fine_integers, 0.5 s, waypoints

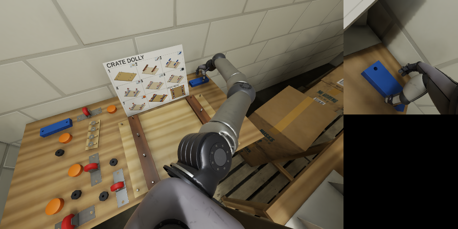R 314 -713 52, 0 0 -100, 87 -50 0, 64, tips 13 1 104, 20 78 106, 5 78 105, -9 34 56. Base. Head -54 57. Camera 90 -60 594, 32 -44 -84, -81 -58 0
31368,-71284,5183,-27182,-15742,41,6396,1280,107,10414,1981,7750,10556,537,7777,10519,-867,3402,5558,0,0,0,-9485,9994

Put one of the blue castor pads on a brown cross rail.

31417,-71096,3642,-27177,-15734,37,6275,1287,392,10412,1979,7597,10557,537,7580,10517,-869,3401,5568,12,18,1,-9464,9990
